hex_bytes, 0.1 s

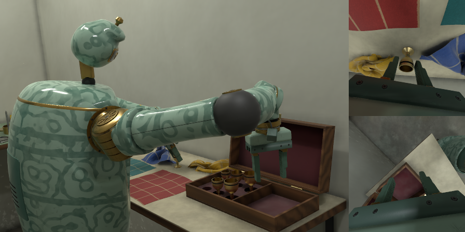R 222 413 1077, 2 100 -1, -99 2 -15, 60. L -34 543 1703, 39 91 17, -39 -1 92, 39. Base. Camera 586, -2 21 98, 100 8 0

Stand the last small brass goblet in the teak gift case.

8008008008008008007457FD800808800800800AD5800800800
